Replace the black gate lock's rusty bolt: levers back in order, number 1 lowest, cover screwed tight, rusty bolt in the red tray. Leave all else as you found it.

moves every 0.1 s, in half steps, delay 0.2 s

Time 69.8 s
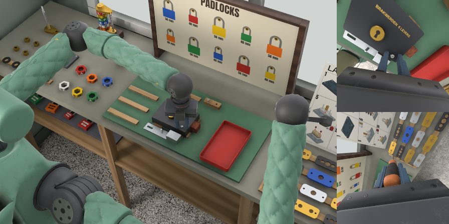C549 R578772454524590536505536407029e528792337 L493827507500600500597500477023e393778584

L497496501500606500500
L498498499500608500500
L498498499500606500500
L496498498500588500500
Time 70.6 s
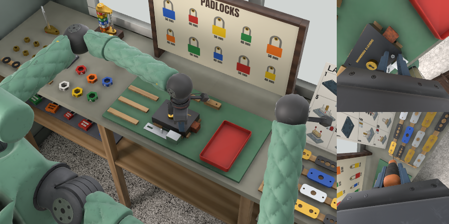C549 R578772454524590536505536407029e528792337 L493827507500600500488500401015e393781584

L497498501500496500500
L497498501500476500500
L497498501500450500500
L498498499501422498500
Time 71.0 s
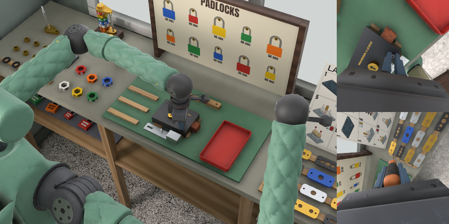C549 R578772454524590536505536407029e528792337 L493827507499600500484500401009e393781584

L498498499501402498500
L498498499500394500500
L498498499500392500500
L498498499500392500500
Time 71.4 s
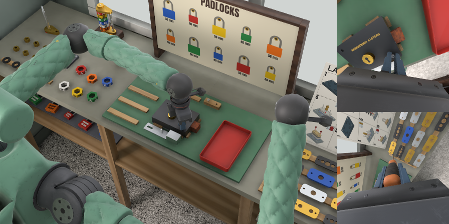C549 R578772454524590536505536407029e528792337 L493827507500600500536500407009e393780584

L498498499501392498500
L498498499501392498500
L498498499500392500500
L498498499500392500500
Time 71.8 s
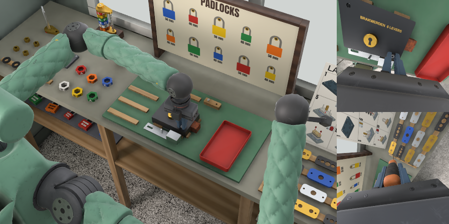C549 R578772454524590536505536407029e528792337 L493827507500600500592500461009e393778584

L498498499500394500500
L498498499501390498500
L498498499501392498500
L498498499500394500500
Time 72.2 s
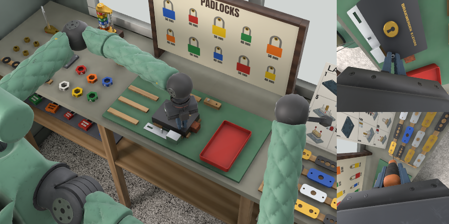C549 R578772454524590536505536407029e528792337 L493826507499600500592501540009e393776584

L498498499500392500500
L498498499500394500500
L500498500500394500500
L500498500503392499500
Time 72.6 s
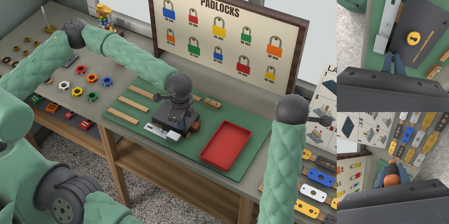C549 R578772454524590536505536407029e528792337 L492826507500600500535501594009e392774584

L500498500503392499500
L500498500501394498500
L500498500501394498500
L500498500500394500500e506480492
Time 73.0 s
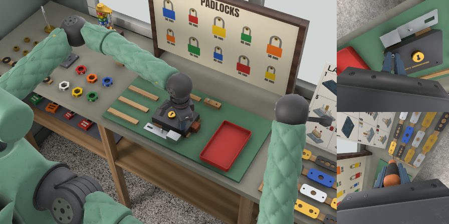C549 R578772454524590536505536407029e528792337 L492826507500600500457500590009e392771584

L500498500500394500500
L499496502503394499500
L497494501501394498500
L498494499501410498500
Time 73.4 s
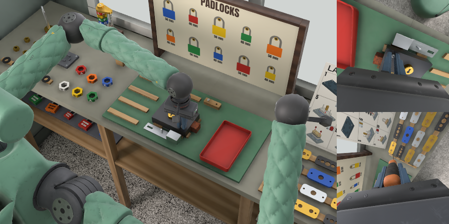C549 R578772454524590536505536407029e528792337 L493826507499600499406500533009e392766583

L497492501500434500500
L498494499500464500500
L498496499500488500500
hold
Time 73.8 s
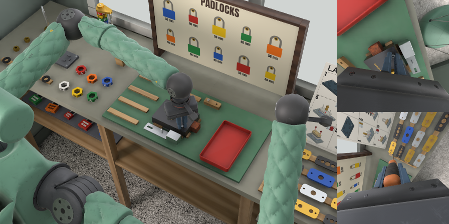C549 R578772454524590536505536407029e528792337 L493826507500600500405500468009e392761583

hold
L496482498
L496468498
L497462501
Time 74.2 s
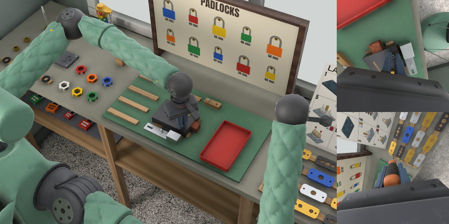C549 R578772454524590536505536407029e528792337 L493826507500600500407500463009e392761582

L501462503500506500500
L514462513500528500500
L526468525500554500500
L535484534500574500500
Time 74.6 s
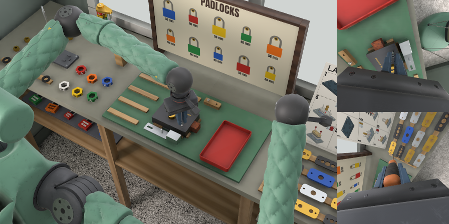C549 R578772454524590536505536407029e528792337 L493820507500600500407500464009e391758582

L541498539501584498500
L544502543501588498500
L544502543501592498500
L544504543500596500500
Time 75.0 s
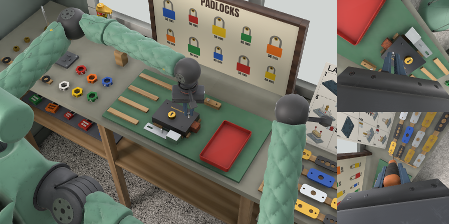C549 R578772454524590536505536407029e528792337 L501816514499600500401500515009e393761581

L544504543500592500500
L546504544501594498500
L546502544499594497500
L545502541501592498500
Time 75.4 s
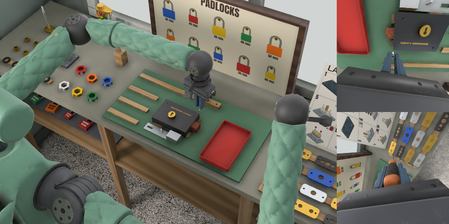C549 R578772454524590536505536407029e528792337 L511817523499600500433499574009e397766579

L545504541501592498500
L541510539501588498500
L536516537500578500500
L521526521500548500500
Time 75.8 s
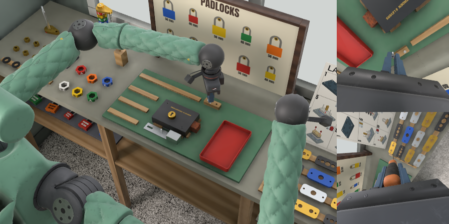C549 R578772454524590536505536407029e528792337 L522818532500600500496500600009e402770576

L506530507501518498500
L496518500
L496504500
hold
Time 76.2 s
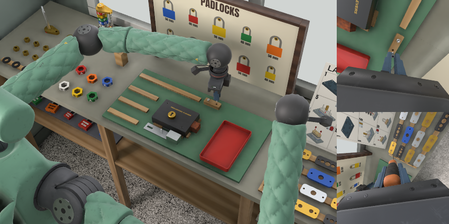C549 R578772454524590536505536407029e528792337 L527824538500600500533500594009e405774574

hold
hold
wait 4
L496502498
L495508497
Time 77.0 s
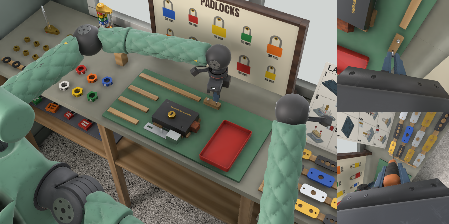C549 R578772454524590536505536407029e528792337 L527825538500600500533500594009e405774574

L495510497
L496506500
L497504501
L498504499
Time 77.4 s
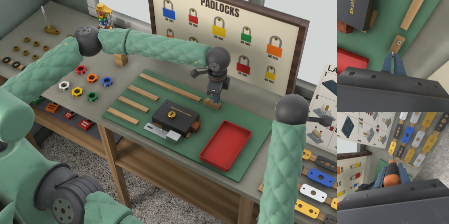C549 R578772454524590536505536407029e528792337 L527827537500600500533500594009e405775574

L496508498
L496510498
L496508498
L498506499
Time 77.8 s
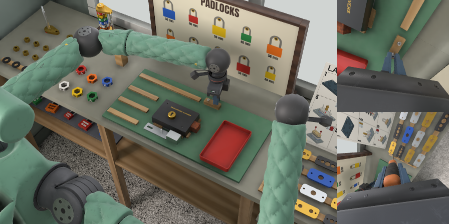C549 R578772454524590536505536407029e528792337 L526829538500600500533500594009e405776574

L498502499
L496502498
hold
hold
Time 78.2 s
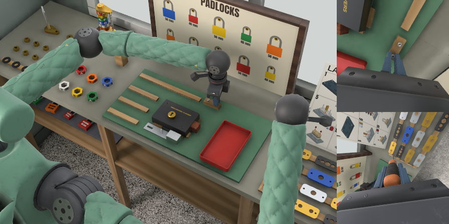C549 R578772454524590536505536407029e528792337 L527831537500600500533500594009e405778574

L497498501498500499515
hold
hold
hold
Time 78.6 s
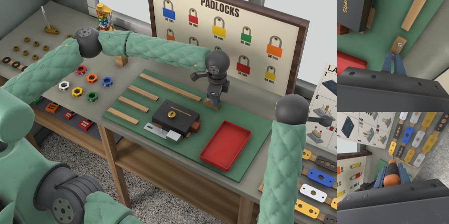C549 R578772454524590536505536407029e528792337 L527831538501600500533500594015e404778575

L496494498
L496482498
L496466498
L495454497500504500500
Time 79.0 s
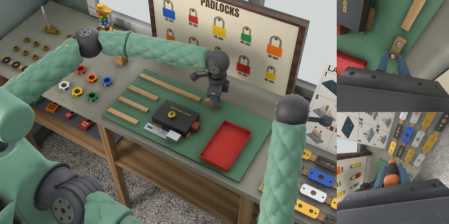C549 R578772454524590536505536407029e528792337 L526831537500600499533500594024e404778575

L490448498500510500503
L471454491502530501500
L453464482500552500506
L440476476500568500500
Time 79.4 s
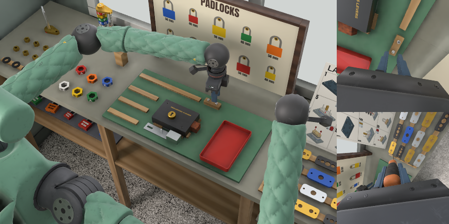C549 R578772454524590536505536407029e528792337 L525822537500600500539500592024e404774575

L437486474500574500503
L436492472500576500500
L435492474500576500503
L435492474499576502500
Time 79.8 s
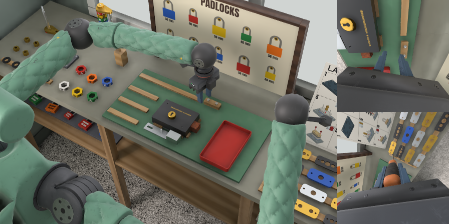C549 R578772454524590536505536407029e528792337 L513818532501600500579500561033e397772580

L433492473499576502503
L436494472500574500500
L437494474500574500503
L437492474499574502500
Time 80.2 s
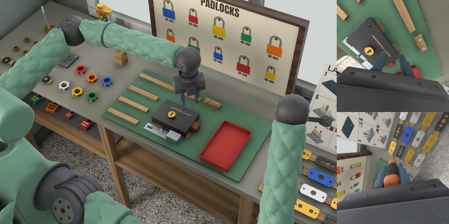C549 R578772454524590536505536407029e528792337 L499817527501600500600499509039e389773587

L440492476499570502500
L450494480499556502500
L465496486500538500500
L482496491500520500500
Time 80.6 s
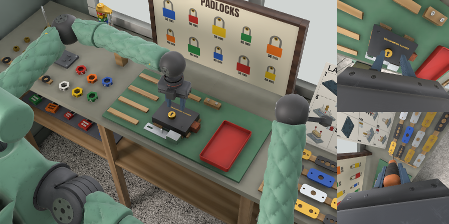C549 R578772454524590536505536407029e528792337 L486816521500600500590500457042e382774591

hold
hold
hold
hold
hold
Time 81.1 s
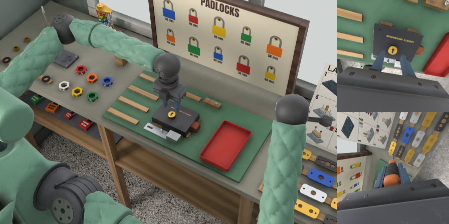C549 R578772454524590536505536407029e528793337 L483816520500600500584500446042e380775592

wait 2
L498512499
L497528501
L496538500
L496540498
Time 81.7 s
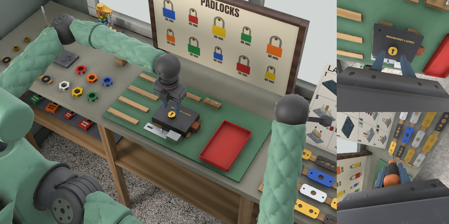C549 R578772454524590536505536407029e528792337 L484818520500600500584500446042e380775592

L498532499
L498522499
hold
hold
